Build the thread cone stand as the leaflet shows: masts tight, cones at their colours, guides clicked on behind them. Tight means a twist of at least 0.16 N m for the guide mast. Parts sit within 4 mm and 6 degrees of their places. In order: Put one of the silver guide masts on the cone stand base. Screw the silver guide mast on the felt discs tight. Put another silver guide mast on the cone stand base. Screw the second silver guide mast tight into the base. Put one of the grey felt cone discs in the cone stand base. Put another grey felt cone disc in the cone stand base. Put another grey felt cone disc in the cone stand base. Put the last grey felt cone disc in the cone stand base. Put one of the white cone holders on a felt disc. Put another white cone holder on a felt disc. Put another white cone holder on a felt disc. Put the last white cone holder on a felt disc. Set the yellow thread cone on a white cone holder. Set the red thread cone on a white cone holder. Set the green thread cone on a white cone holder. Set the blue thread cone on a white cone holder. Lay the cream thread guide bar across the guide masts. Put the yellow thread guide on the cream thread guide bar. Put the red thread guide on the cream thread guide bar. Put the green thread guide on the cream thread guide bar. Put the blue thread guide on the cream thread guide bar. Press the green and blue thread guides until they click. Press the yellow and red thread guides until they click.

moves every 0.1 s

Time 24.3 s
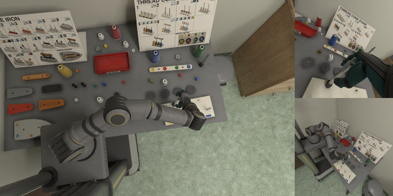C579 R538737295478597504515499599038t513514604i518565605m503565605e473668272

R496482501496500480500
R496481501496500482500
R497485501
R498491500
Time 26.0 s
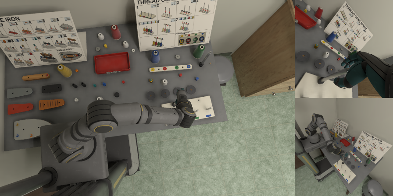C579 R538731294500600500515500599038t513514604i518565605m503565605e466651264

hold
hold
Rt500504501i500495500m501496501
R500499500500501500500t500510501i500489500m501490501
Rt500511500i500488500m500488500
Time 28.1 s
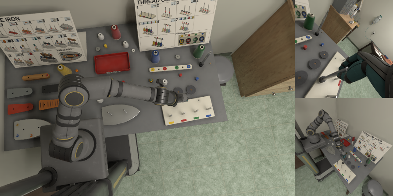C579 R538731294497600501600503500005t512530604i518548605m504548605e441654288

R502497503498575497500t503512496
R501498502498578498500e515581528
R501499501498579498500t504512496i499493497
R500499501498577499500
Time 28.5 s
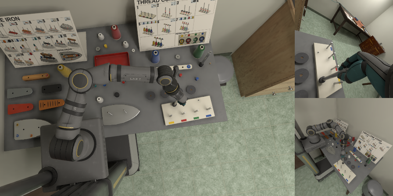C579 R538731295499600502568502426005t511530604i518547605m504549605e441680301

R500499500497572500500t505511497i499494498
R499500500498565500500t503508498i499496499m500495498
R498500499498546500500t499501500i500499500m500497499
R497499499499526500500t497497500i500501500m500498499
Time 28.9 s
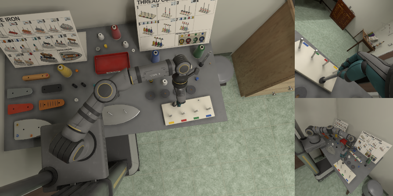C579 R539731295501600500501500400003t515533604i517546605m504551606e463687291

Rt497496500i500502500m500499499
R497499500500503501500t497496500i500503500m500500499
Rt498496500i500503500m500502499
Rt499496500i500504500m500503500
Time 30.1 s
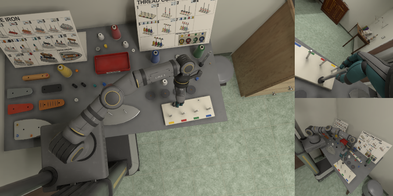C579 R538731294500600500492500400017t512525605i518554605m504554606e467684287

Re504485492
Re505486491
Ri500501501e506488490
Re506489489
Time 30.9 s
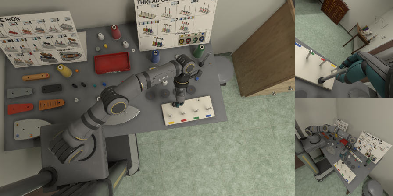C579 R538731294500600500493500400017t512525605i518555606m504554606e470677282

hold
hold
R499500500500483500500
R498500499500465500500
R497499499500448500500
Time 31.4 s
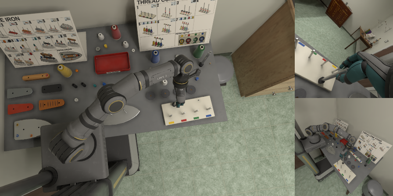C579 R539731294500600500506500400017t512525605i518555606m504554606e466671283

R496498499500436500500e454436493
R497499500500428500500e459438480
R497499501500423500500
R497500502500421500500
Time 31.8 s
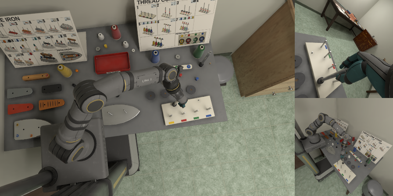C579 R538731294500600500563500423017t513525605i518555606m504554606e453652279

R496500502500421500500
R496501501501424500500
R497500501501432499500
R499498500501440499500
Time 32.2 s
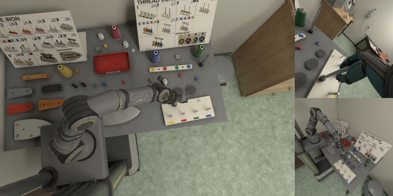C579 R537732294498600500600502506017t513525605i518555606m504554606e452641263

R501496500501445498500e528498433
R501496499501445499500e532508430
R502496500502443499500e535519429
R502495501502439499500e538531430
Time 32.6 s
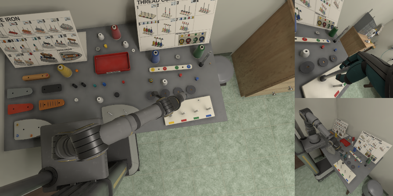C579 R536732294498600497578503562017t513525605i518555606m504555606e462642243

R502494501503433499500
R502493500503427500500
R502495498503423500500
R502497497503422501500
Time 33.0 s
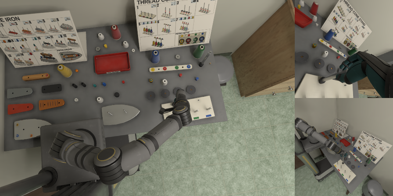C579 R537731295500600498513502599017t513525605i518555606m504555606e476657228

R502500497502424501500
R501501497501431501500t500504500i500495500m500496500
R499502498501452501500t500506500i500493500m500494500
R498501499500474501500m500494500
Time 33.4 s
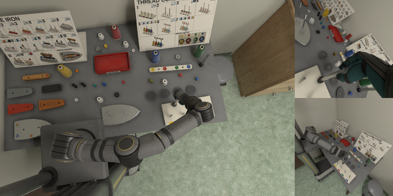C579 R538731294501600500441500581011t513527605i518551606m504552606e486676239

Rt501506498i499495498m500497499
Rt500503499i500498499m500498499
hold
R499500501500506500500
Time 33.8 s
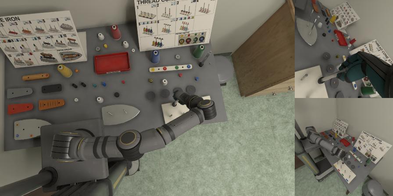C579 R538731294500600500434500575008t512529605i518549605m503549605e487678242

R499500501500524500500t501507498i499496498m500498499
R499499501500545500500t502511497i499493498m500497499
R498499501500562500500
R498499501500572500500
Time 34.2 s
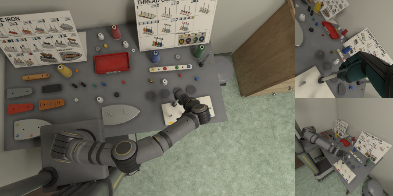C579 R538731294500600500467501594006t512529605i518547605m503548605e483668232

R498500501500577500500t502508498i500496499
R499500501500578500500t502507498m500498499
R499501500501574500500t502506498i500498499
R499501500501566499500t503505498m500499499
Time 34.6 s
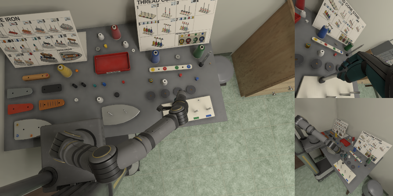C579 R537731294499600499548502588005t512530604i518546605m503549605e470649232

R500500500500560499500t502503499i499500499e461468560
R501499500500555499500t502504499i499499499m501495498
R501498500500552499500t501506498i499496498m501492497e467489564
R502497499500551498500t501511496i499493497m501490496
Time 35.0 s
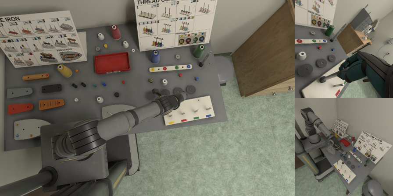C579 R537732295498600500591502542004t514532604i518547604m503551606e458640251

R502497499499557499500t501513495i499491497e474506562
R502497498498566499500m500490496
R502497498497574498500t500512496
R501497497497578498500t500511496
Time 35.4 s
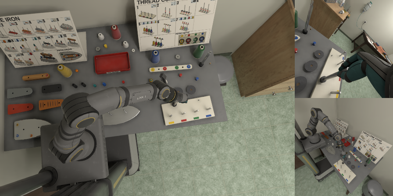C579 R538731295497600502597503476002t514533604i517545604m503550606e451644270

R500497498497579498500t499510496i500494497
R498498498497580499500t499509496i500496498m501494497
R497499500497576500500t499508497i500497499m501495498
R496499501498570501500i499498499m501494497
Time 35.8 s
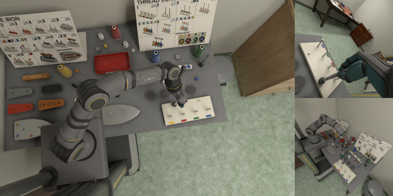C579 R539731294501600502543501410003t513531604i518545604m503550606e457659283

R496499501499560501500t499506498i500499500m500495498
R496499500499541501500t500502499m500498499
Rt500500499i500501500m500501500
Rt500500499m500502500
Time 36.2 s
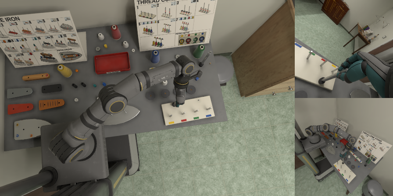C579 R539731294501600501491501400006t513528604i518545604m503549605e469676282

R496499501t500500499i500502500m500503500
Rt500499500i500503500m500504500
Rt500499500i500504500m500504500
hold
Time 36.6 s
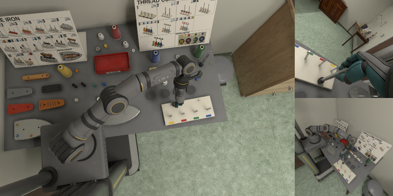C579 R538731294500600500489500401012t514526604i518549604m503553605e470676282

hold
Re502498497
hold
Ri500499500e506496492
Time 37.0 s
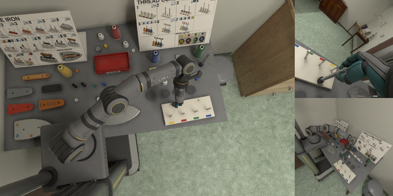C579 R538731294500600500489500401014t514526604i518550604m503555605e470676282

Rt499500500i500501500
Rt499499500i500502500e506496491
hold
Ri500502501
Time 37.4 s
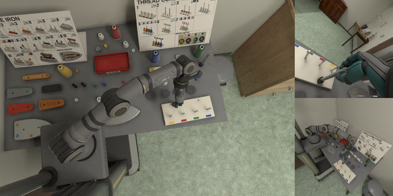C579 R538731294500600500489500401015t513525604i518552604m503555605e472675279

Ri500502501
hold
Ri500501500
hold
R500499500500498500500
R500499500500482500500t500499501
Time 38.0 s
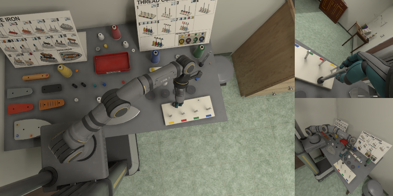C579 R538731294500600500490500401017t513525604i518554605m503555605e472675279

R500499501500463500500
R499499501500444500500
R498499501500432500500e460435484
R498499501500425500500
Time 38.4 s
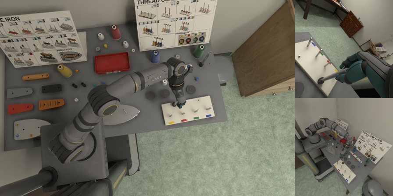C579 R539731294500600500538500407018t513524605i518554605m503555605e462659278

R497500502500421500500
R497500502500420500500
R496500502500419500500
R496500501500423500500
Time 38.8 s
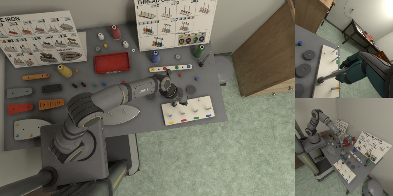C579 R538731294499600500595501469018t513524605i518554605m503555605e454644267

R497499500501431500500
R499499500501439499500
R501498500501444499500
R501498500501444499500e533516427
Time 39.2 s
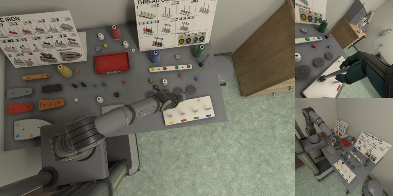C579 R537732294498600498591502540018t513524605i518554605m503555605e459641249

R502496500502444499500
R502494501503439499500
R502493500504432500500
R503493499504425500500
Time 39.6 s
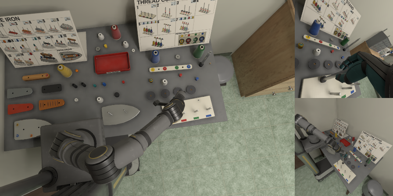C579 R536732295499600497547503588018t513524605i518554605m503555605e471652227

R503495497503422500500
R502498497503423501500
R501500497502426501500
R500501498501436502500t500506500i500496500m500496500
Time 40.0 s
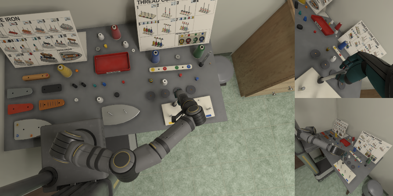C579 R538730294501600500466501594018t513524605i518554605m503555605e484673228

R499501498500457501500t500507500i500495500m500494500
R498501499i500495500
Rt500504498i500499499m500499499
Rt500502499i499500500m500500499
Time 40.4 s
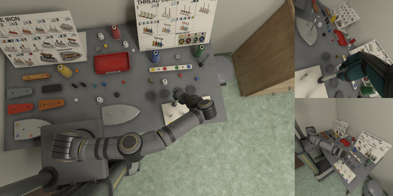C579 R538731294501600500434500575008t513529605i518550605m503550605e487681240

R499500500500500501500t500502499m500499500
R499500501500507501500t501507499i500497500m500498500
R499500501500526500500t501512497i500494498m500496499
R499500501500547500500t502515495i500492497m500496498
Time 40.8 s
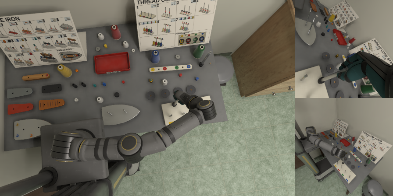C579 R538731294500600500440500580006t513530605i518549605m503549605e487680238

R498499501500564500500t501512496i500494498e475454440
R498499502500573500500t501509497i499496499m500498499
R498499503501577500500
R498500503501578500500t502509497
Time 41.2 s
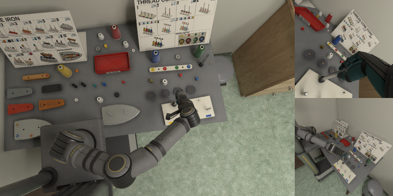C579 R537731294500600498509502600006t511530605i518548605m503549605e478663222

R498501502501573500500
R499501501501566499500
R500500500501561499500t504508497e458457572
R501499500501558499500t504508498e461472573
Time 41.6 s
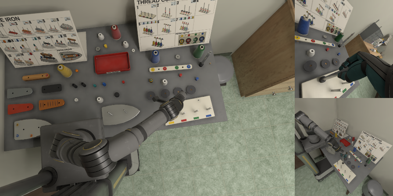C579 R537731294499600499576502565005t511532604i517548605m503550605e465643238

R501498500501556499500i500496498m501495498e465485569
R501498500500558499500t503510497i500493497m501494498
R502498500499564498500
R502498500498572498500i499492497
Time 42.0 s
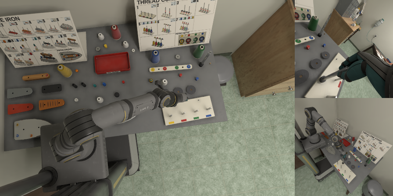C579 R537731294497600502600503507005t513532604i518549605m503550605e455640258

R502498500497577498500
R502498499497580498500e514537547
R501498499497580499500
R500498499498578499500i499494498m500498499
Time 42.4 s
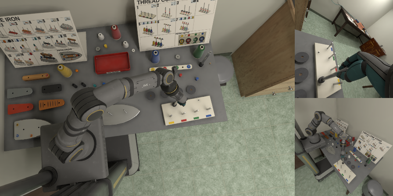C579 R538731294499600501570501429005t513530605i518548605m504548605e457650274

R498499500499572500500i499496499
R498499500499567500500t501510497
R498500500499551500500t501505498i500498499m500499499
R498500500499531501500t501500500i500499500m500499500
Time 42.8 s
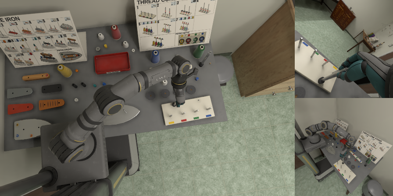C579 R538731294501600500502500400006t513529605i517548605m503548605e469670280

Rt501500500i500501500m500501500
R498499500t501499500i500502500m500502500
Rt500499500i500503500m500503500
Rt500498499i500503499m500504500
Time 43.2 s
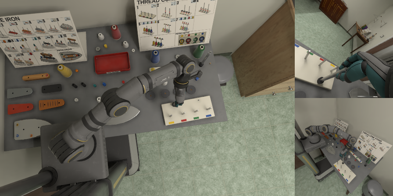C579 R538731294500600500490500401011t513527605i518550605m503550605e471675280

Rt500497499i500503500
Ri500501500
R499500500500495500500t500498500m500501500
R500500500500478500500i500501500m500501500
